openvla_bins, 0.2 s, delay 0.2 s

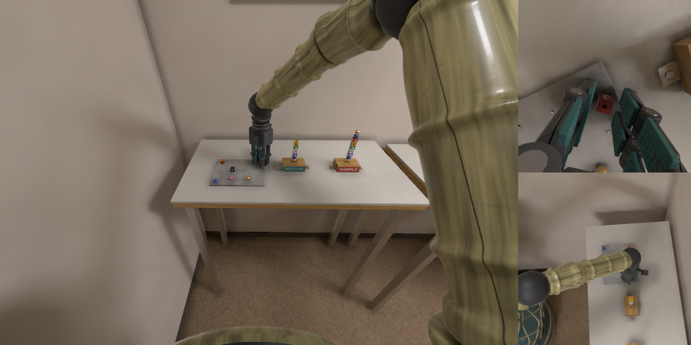R 7 -50 810, 0 79 62, 74 42 -53, 30. Camera 497, 0 -78 -62

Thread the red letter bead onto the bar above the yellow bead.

128 128 128 128 128 128 22
